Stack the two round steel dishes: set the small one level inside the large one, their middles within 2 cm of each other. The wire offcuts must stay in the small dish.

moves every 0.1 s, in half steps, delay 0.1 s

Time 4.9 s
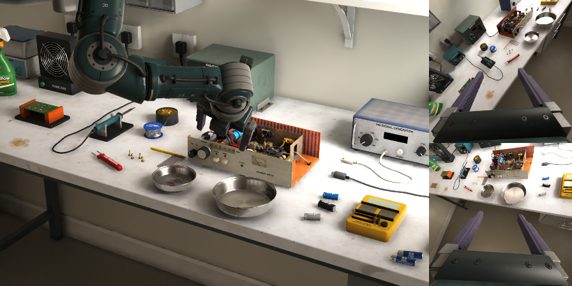C526 R504648565493572569589536471080e456592511 L370642665573561530521522405080e329584596

hold
R500506500 L500506500
R500518500e500518500 L500518500e500518500
R500536500e500536500 L500536500e500536500
R500550500e500550500 L500550500e500550500
R500558500e502552502 L500558500e504554503
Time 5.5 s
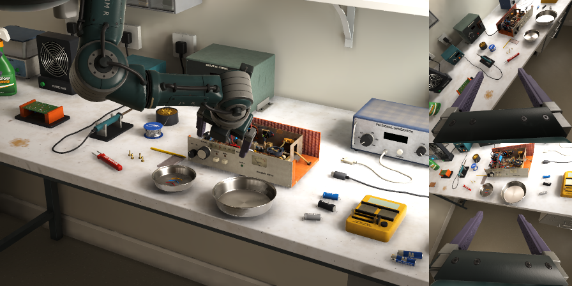C526 R504653565493572569589536471080e456596511 L370647665573561530521521405080e330588596

R500556500e502550502 L500556500e504552503
R500550500e500546502 L500550500e502548500
R500542500e500544500 L500542500e498544500
R500540500e498544498 L500540500e496542497
R500530500e499540496 L500530500e494536497
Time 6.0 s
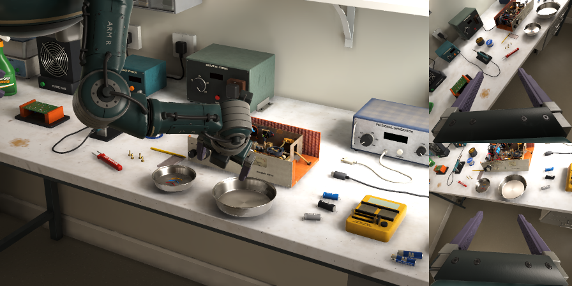C526 R504667565493572569589536471080e456609511 L370661665574561530521522405080e330602596

hold
hold
hold
hold
hold
R485504520497488491495
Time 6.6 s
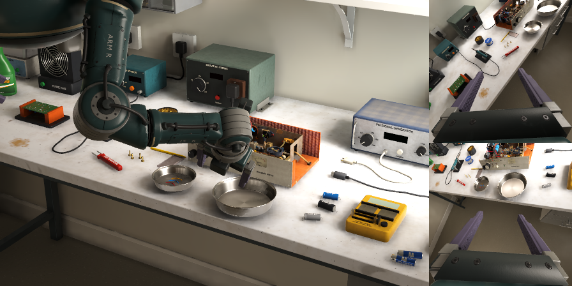C526 R504668565493572569589536471080e455612511 L370662665573561530521522405080e329604596

R468510540493478481490
R458514552492470474500
R456514552490468474485
R457514554490466474500
R457516556490468474487
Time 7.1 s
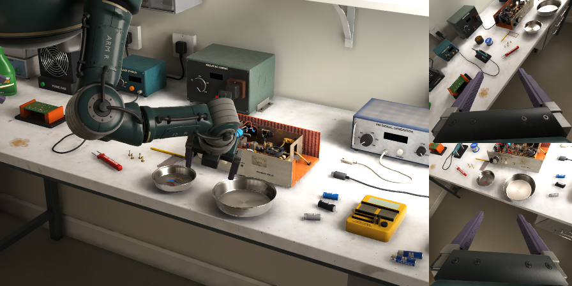C526 R496671575492578562597519488068e452614514 L370662665573561530521522405080e330604596

R457516554492468474500
R457516554492468474495
R459518554492468474500
R460520552489468476495
R461520555489468476500
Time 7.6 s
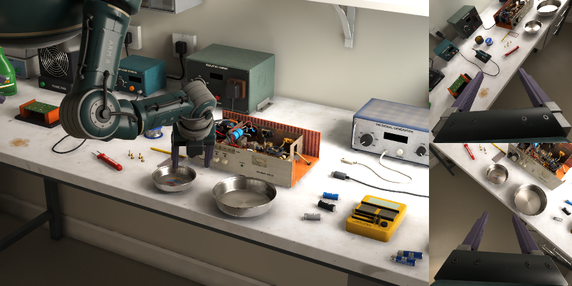C526 R486675588494584554599498514051e449617520 L370662665573561530521522405080e330604596

R462520553490468474495
R462522553492468474500
R464524553492468474495
R465526555490468474500
R467526554490468474495
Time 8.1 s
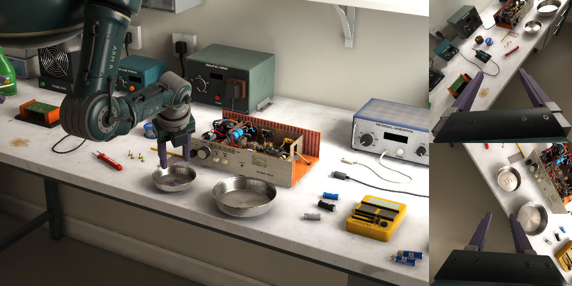C526 R478680600498588547590482538040e448620527 L370662665573561530521522405080e330604596

R467530554490468474500
R469532554490468474495
R471536554492468474500
R476538553492468474500
R483544548492468474500
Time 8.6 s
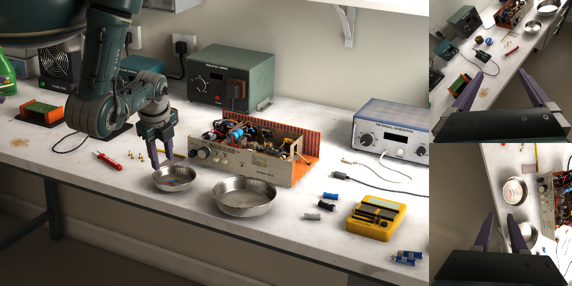C526 R469688615507592539569467565030e447624542 L370662665573561530521522405080e330604596

R487548547490468474500
R494552540489470476500
R499550532491472478500
R504534517494482487500
hold
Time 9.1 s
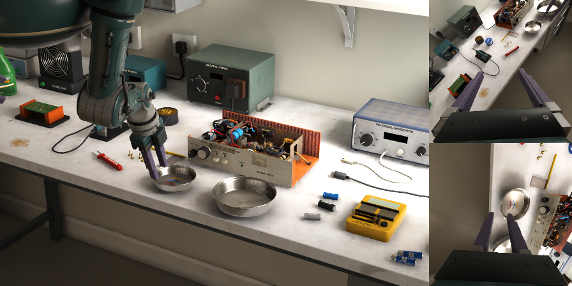C526 R467699625516592534545462581030e450625552 L370662665573561530521522405080e330604596

R500502500
hold
hold
R501514506
R504528513502500500500
R505540517
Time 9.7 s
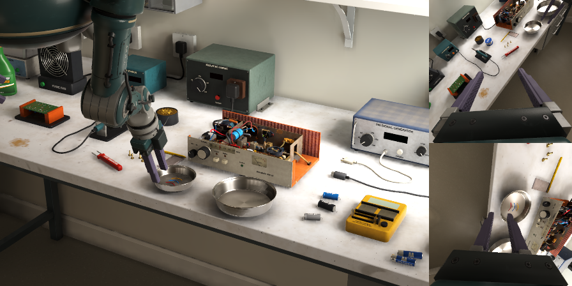C526 R468701626517593534541462583030e451625555 L370662665573561530521522405080e330604596

R506542515
R506538515
R506530513500500500470
R503520509
R501512504
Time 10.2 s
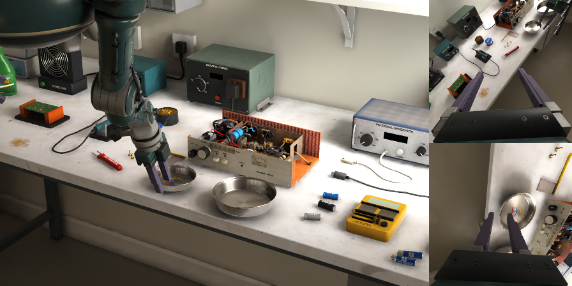C526 R469710630517592535541461582030e454624563 L370662665573561530521522405080e330604596

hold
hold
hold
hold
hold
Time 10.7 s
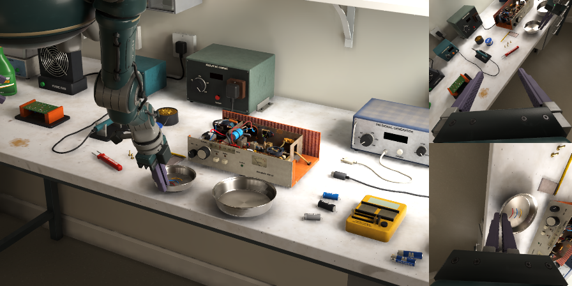C526 R469712630517592535541461582003e455623565 L370662665573561530521522405080e330604596

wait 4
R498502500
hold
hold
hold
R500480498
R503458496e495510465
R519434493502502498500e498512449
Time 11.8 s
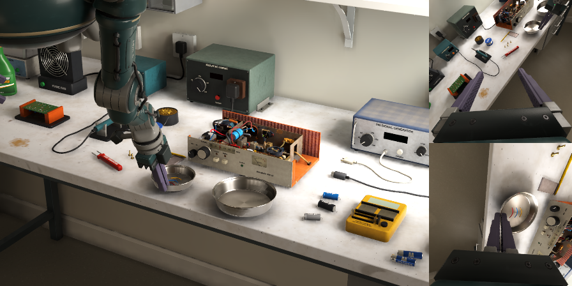C526 R469711630517593534542462583003e455623564 L370662665573561530521522405080e330604596

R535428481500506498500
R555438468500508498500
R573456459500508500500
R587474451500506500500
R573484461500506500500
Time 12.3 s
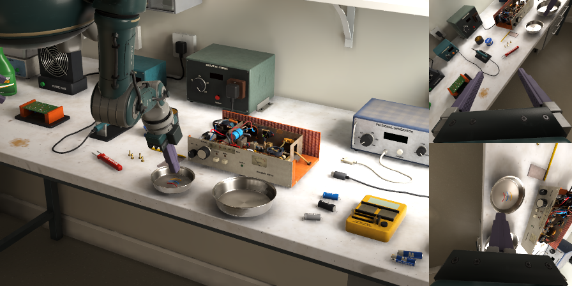C526 R479697624519592534545462581000e456626552 L370662665574561530521521405080e329604596

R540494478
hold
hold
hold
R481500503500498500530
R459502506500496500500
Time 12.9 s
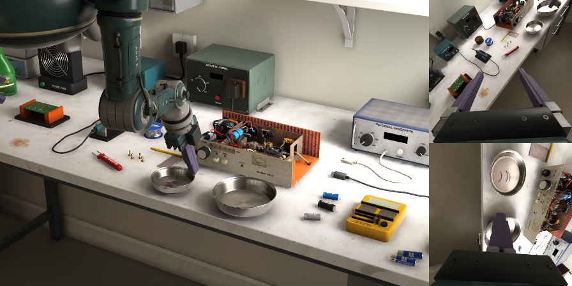C526 R488695619519592533547462580000e460626548 L370662665573561530521522405080e329604596

R436504508500496500500
R425506511500494500500
R423512512500494500500
R429518515500494500500
R447526516500494500500
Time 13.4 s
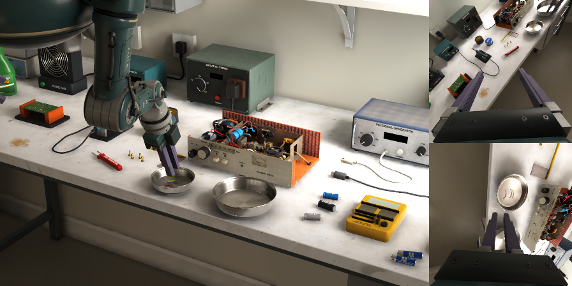C526 R474696621518592534544462581018e452625549 L370662665573561530521522405080e329604596

R470528514
R489518508
R495508505
hold
hold
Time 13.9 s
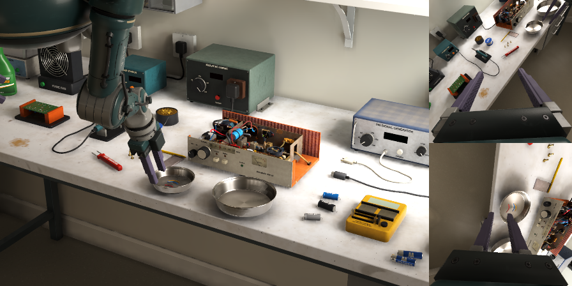C526 R466701624517592534542461582030e449625552 L370662665573561530521522405080e329604596

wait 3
R502500498
hold
R502500500
hold
hold
R501514504
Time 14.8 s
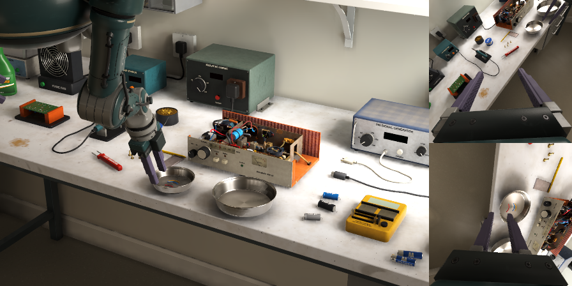C526 R467701624517592534542462582030e449625553 L370662665573561530521522405080e329604596

R502528510
R506538515
R505540517498498500500
R506536515
R506530513500500500470
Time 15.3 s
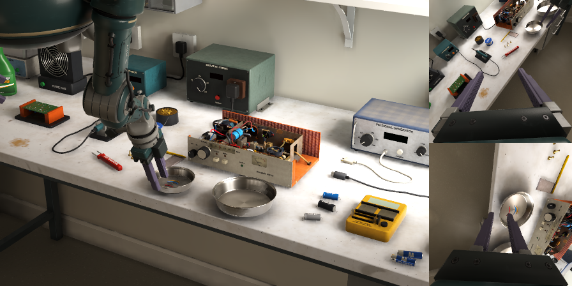C526 R468708627517593534541462583030e453624560 L370662665573561530521522405080e329604596

R505520507
R501514504
R500506502
hold
hold
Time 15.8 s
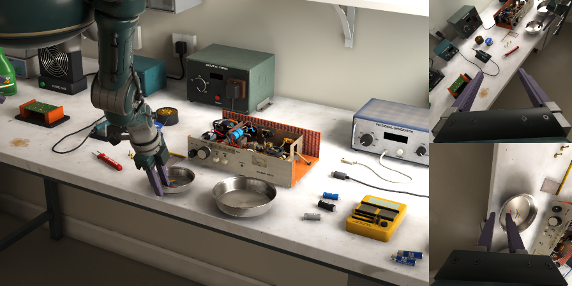C526 R468712628517592534541462583018e454624564 L370662665573561530521522405080e329604596

hold
hold
hold
hold
R502480498
R507458497
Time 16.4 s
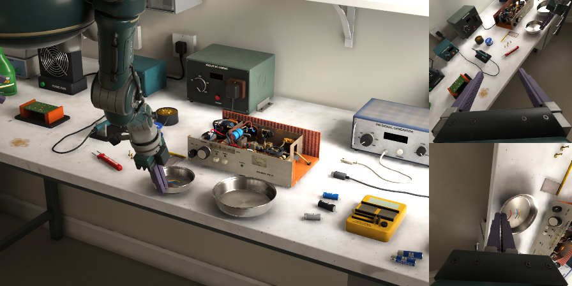C526 R468712628517593534541462583002e454624564 L370662665573561530521522405080e329604596

R521436493502502500500e497508451
R537428483502504498500e506508448
R557434470502506498500e518508448
R574450463500508498500e525506453
R589468459500508500500e537506459
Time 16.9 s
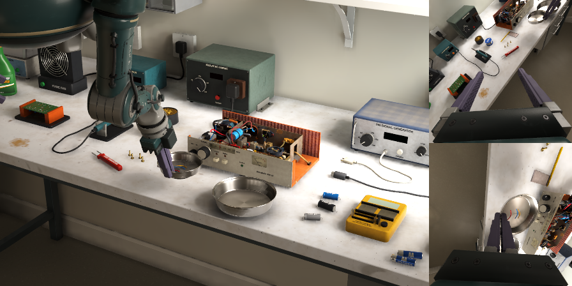C526 R474699625518593533543462582002e454625553 L370662665574561530521521405080e330604596

R593482458502508498500e542504464
R594494454502508498500e546500465
R592500453502508498500
R590504457500508498500
R581510460500508498500
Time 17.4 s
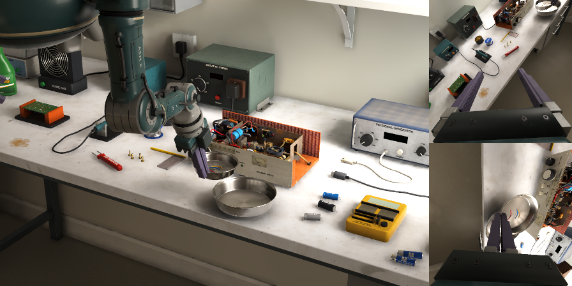C526 R498695613520593532549462579002e466625543 L370662665574561530521521405080e329604596

R568512466502508498500
R553512474502506498500
R530508486
hold
R500500500
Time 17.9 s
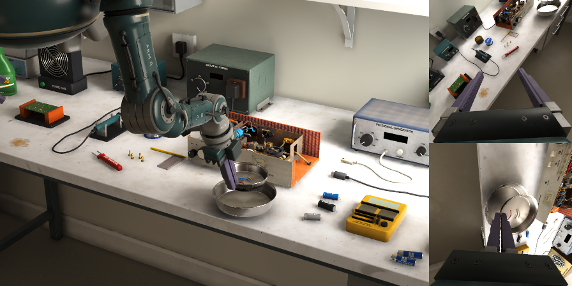C526 R511698606522592532552462576002e471625542 L370662665573561530521521405080e329604596

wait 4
R500498502
hold
R500498502
hold
hold
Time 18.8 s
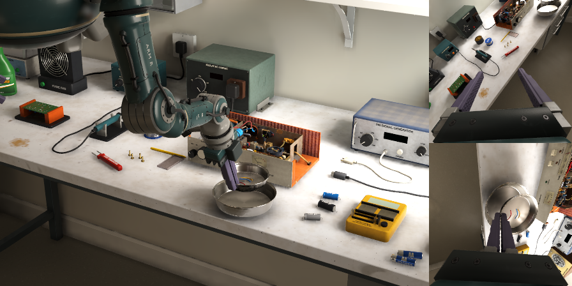C526 R511698606522592531552462576002e471625542 L370662665573561530521522405080e329604596

R502514502
R504530503502500500500
R502542502
R502540502
R500532502
R502522502
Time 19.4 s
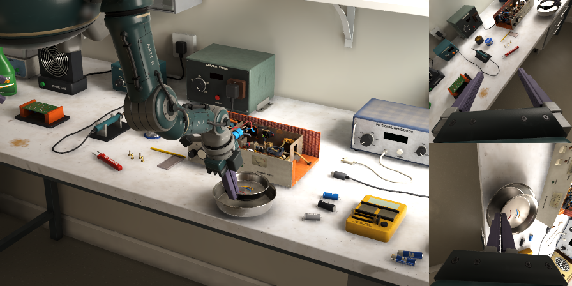C526 R511706607521592532552462576002e472625546 L370662665573561530521522405080e329604596

R500512500
hold
hold
hold
R502500500500500500510
hold
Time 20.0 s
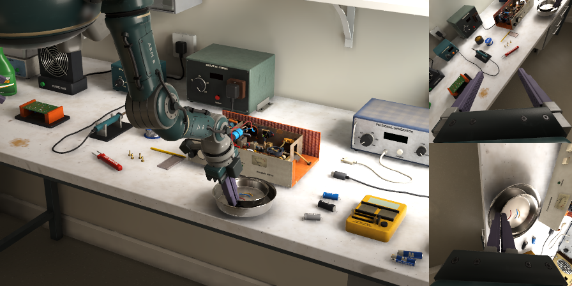C526 R511709607522592532552462576002e472625547 L370662665573561530521522405080e329604596

hold
hold
hold
hold
R498498498
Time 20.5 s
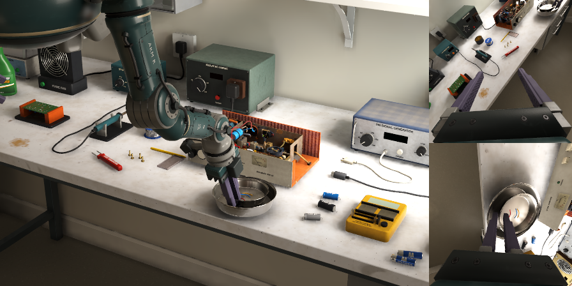C526 R511709607522592532552462576012e473625548 L370662665573561530521522405080e329604596

R497486495
R494468489
R489446482e491498454
R485432478500500500540e490496446
R485418478500500500540e490494446
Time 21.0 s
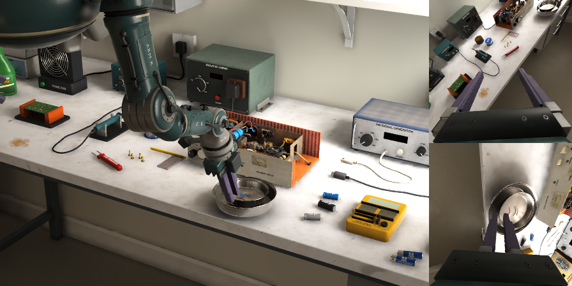C526 R510701604522592532552461576012e471624540 L370662665573561530521521405080e329604596

R487412480500500500540e491492452
R489416482500500500540
R490430486500500500540
R495458493500500500540
R498482498500500500540
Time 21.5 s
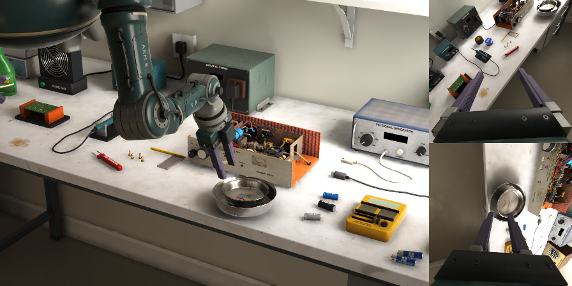C526 R507682600522592532552461576041e469623531 L370662665574561530521521405080e329604596

R500498500500500502535
hold
hold
hold
hold
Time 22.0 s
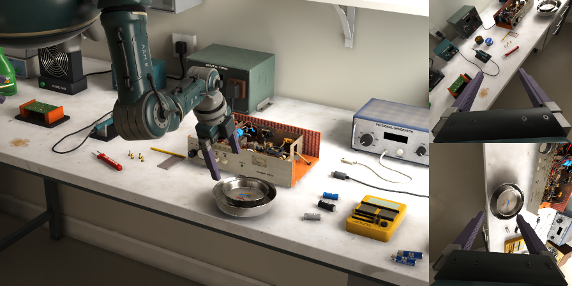C526 R507681600521592532552462576079e469623531 L370662665573561530521522405080e329604596

hold
hold
hold
hold
hold
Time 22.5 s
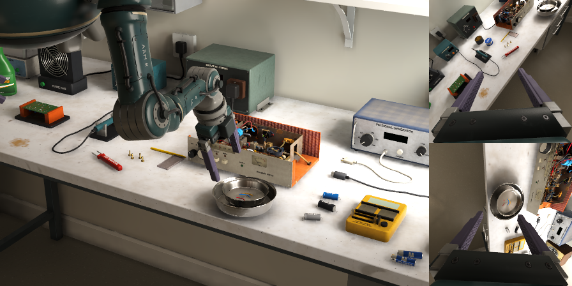C526 R507682600521592532552462576080e469623531 L370662665573561530521522405080e329604596

hold
hold
hold
hold
hold
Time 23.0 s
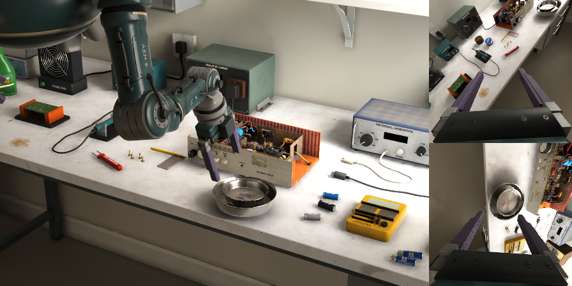C526 R507682600521592532552462576080e469623531 L370662665573561530521522405080e329604596

done
